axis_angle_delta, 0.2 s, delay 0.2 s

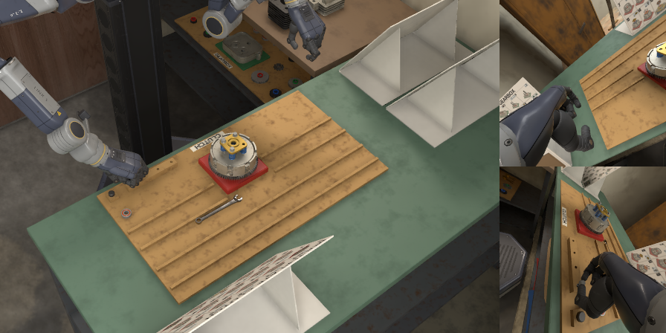R 346 -285 37, 2 3 -100, 49 87 4, 2, tips 18 34 106, 18 57 108, 7 44 65, -10 41 58, -21 41 52. L 362 258 202, 0 0 -100, -100 -1 0, 24, tips 16 -20 106, 16 -74 108, 6 -44 74, -10 -40 66, -22 -39 59. Base. Camera 1306 -699 1303, -49 42 -76, 61 79 3

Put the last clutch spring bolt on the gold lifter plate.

right position: 2.1 4.8 3.7; rotation: 0.01 0.00 1.00 15.5; gripper: 0.0; thumb: 0.1 0.3 -0.1; index: 0.1 -0.4 -0.1; middle: 0.0 0.0 0.1; ring: 0.0 0.0 0.1; little: 0.0 0.0 0.1
left position: 0.0 0.0 0.0; gripper: 2.4; thumb: 0.0 0.0 0.0; index: 0.0 0.0 0.0; middle: 0.0 0.0 0.0; ring: 0.0 0.0 0.0; little: 0.0 0.0 0.0
base: 0.0 0.0 0.0
